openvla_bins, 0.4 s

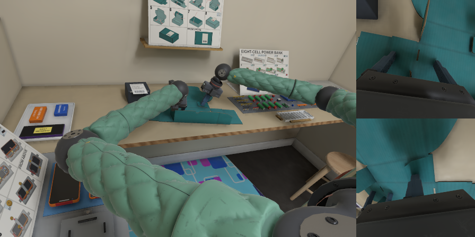R 142 -87 1204, -46 76 47, 88 32 34, 0. L -33 -49 1113, -17 35 92, 98 4 17, 100. Base. Camera 600, 13 -82 -56

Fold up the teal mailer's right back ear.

155 106 117 130 138 114 0 128 128 128 128 128 128 231 128 128 128
